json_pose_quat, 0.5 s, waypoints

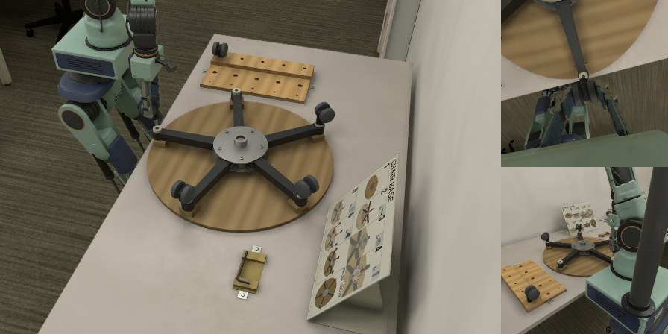R 264 -223 148, -4 0 -100, 1 -100 0, 47. Base. Camera 844 -1361 1116, -17 69 -70, 97 25 1
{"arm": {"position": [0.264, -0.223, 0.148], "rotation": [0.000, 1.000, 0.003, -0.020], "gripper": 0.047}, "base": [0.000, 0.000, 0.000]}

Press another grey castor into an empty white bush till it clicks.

{"arm": {"position": [0.264, -0.223, 0.141], "rotation": [0.004, 1.000, 0.003, -0.023], "gripper": 0.030}}
